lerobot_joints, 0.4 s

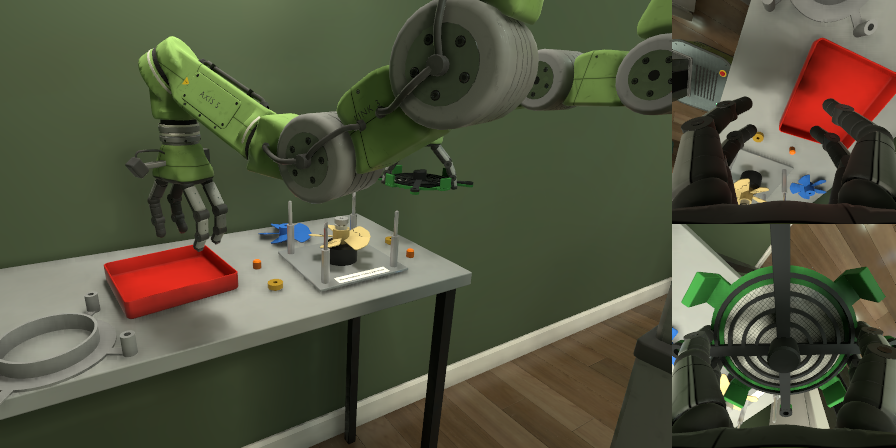R joints 3 -2 77 24 137 123 -87, 556 -224 970, 0 0 -100, -76 -65 0, 126, tips 18 -81 142, 18 81 142, -18 82 142, -18 -82 142. L joints 19 4 41 68 61 -149 -116, 510 343 959, 0 0 -100, 93 38 0, 78, tips 19 51 146, 18 -43 147, -18 -42 147, -18 41 147. Torso joints 798. Base. Camera -171 515 1205, 78 -53 -32, -56 -83 2
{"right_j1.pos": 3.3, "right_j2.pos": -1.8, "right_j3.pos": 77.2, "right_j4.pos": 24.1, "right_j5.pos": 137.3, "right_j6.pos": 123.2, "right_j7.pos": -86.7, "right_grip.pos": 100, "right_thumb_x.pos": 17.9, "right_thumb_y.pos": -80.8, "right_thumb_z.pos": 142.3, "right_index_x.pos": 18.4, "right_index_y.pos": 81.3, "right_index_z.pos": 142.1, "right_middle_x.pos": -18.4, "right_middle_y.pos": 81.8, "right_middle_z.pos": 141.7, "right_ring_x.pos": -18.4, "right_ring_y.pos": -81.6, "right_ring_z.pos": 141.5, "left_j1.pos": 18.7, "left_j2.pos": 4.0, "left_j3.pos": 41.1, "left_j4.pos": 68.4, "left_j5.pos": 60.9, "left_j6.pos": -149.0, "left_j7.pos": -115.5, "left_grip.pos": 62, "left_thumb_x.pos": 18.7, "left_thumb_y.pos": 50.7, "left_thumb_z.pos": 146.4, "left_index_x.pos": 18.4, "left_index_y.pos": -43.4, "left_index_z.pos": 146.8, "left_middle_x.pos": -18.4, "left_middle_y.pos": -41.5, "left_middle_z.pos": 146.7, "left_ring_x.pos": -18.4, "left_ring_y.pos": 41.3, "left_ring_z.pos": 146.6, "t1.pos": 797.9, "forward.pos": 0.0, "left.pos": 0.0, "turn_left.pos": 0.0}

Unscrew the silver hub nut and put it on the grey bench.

{"right_j1.pos": 3.3, "right_j2.pos": -1.9, "right_j3.pos": 77.2, "right_j4.pos": 24.1, "right_j5.pos": 137.3, "right_j6.pos": 123.2, "right_j7.pos": -86.7, "right_grip.pos": 100, "right_thumb_x.pos": 17.0, "right_thumb_y.pos": -61.8, "right_thumb_z.pos": 148.9, "right_index_x.pos": 19.4, "right_index_y.pos": 56.2, "right_index_z.pos": 150.2, "right_middle_x.pos": -17.4, "right_middle_y.pos": 58.2, "right_middle_z.pos": 149.9, "right_ring_x.pos": -17.4, "right_ring_y.pos": -57.7, "right_ring_z.pos": 149.5, "left_j1.pos": 8.5, "left_j2.pos": 0.5, "left_j3.pos": 43.9, "left_j4.pos": 69.6, "left_j5.pos": 62.9, "left_j6.pos": -151.0, "left_j7.pos": -117.6, "left_grip.pos": 38, "left_thumb_x.pos": 18.7, "left_thumb_y.pos": 36.1, "left_thumb_z.pos": 146.5, "left_index_x.pos": 18.4, "left_index_y.pos": -24.5, "left_index_z.pos": 146.8, "left_middle_x.pos": -18.4, "left_middle_y.pos": -22.8, "left_middle_z.pos": 146.7, "left_ring_x.pos": -18.4, "left_ring_y.pos": 22.6, "left_ring_z.pos": 146.7, "t1.pos": 798.0, "forward.pos": 0.0, "left.pos": 0.0, "turn_left.pos": 0.0}
